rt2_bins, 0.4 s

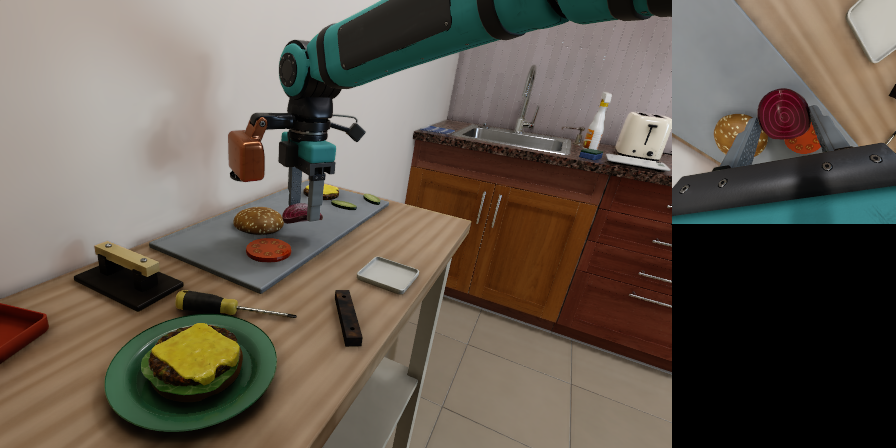R 616 -356 77, 0 0 -100, -77 63 0, 62. Camera 361 264 331, 27 -88 -39, -94 -33 9

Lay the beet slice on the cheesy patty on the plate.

0 122 200 134 128 128 128 112
